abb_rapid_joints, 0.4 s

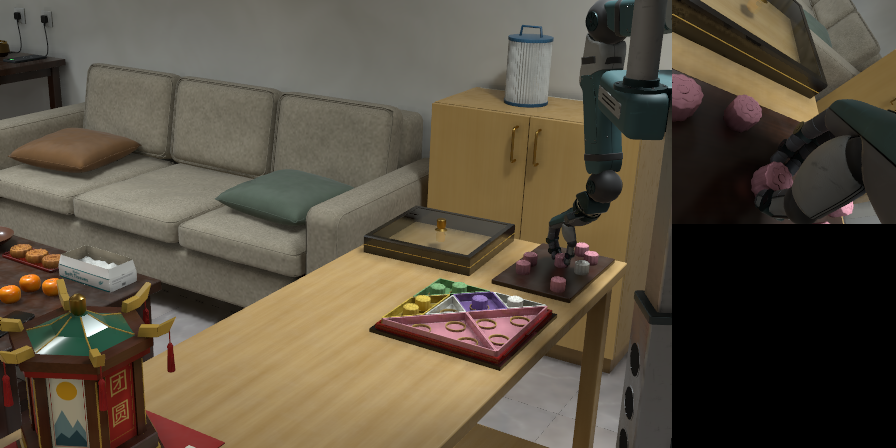R joints -24 91 102 -50 -5, 428 179 36, 2 -5 -100, 88 47 0, 25, tips 16 27 125, 21 67 125, 4 68 126. Torso joints 917. Base. Camera -1663 601 834, 94 5 -33, 6 -100 1
MoveAbsJ [-24.1,90.7,102.2,-49.9,-4.8], vmax, fine, tool0;
g_MoveTo 25.5;
Set_thumb [16.1,26.7,124.7];
Set_index [21.3,66.8,125.3];
Set_middle [4.1,67.6,125.7];
Set_torso [917.0];
Set_base [0.0,0.0,0.0];

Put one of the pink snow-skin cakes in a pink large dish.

MoveAbsJ [-24.2,89.0,104.0,-50.1,-4.8], vmax, fine, tool0;
g_MoveTo 23.6;
Set_thumb [16.4,27.5,124.5];
Set_index [21.3,66.6,125.1];
Set_middle [4.1,66.9,125.8];
